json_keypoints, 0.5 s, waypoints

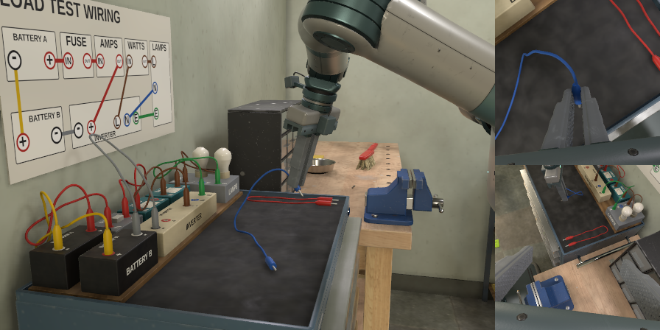R 391 -316 427, 33 55 -76, 86 -51 0, 128. L 537 77 101, 26 -11 -96, -45 -89 -1, 11. Base. Camera 362 1097 344, 26 -94 -20, -96 -27 -1
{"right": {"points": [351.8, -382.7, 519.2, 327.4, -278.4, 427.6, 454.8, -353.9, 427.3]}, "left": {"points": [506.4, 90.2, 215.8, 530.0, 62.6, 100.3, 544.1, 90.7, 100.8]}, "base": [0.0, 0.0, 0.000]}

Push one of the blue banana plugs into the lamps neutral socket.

{"right": {"points": [351.7, -381.8, 519.6, 327.4, -277.6, 427.9, 454.7, -353.0, 427.7]}, "left": {"points": [636.8, 58.6, 267.4, 694.2, -12.7, 189.1, 708.6, 1.7, 189.2]}}
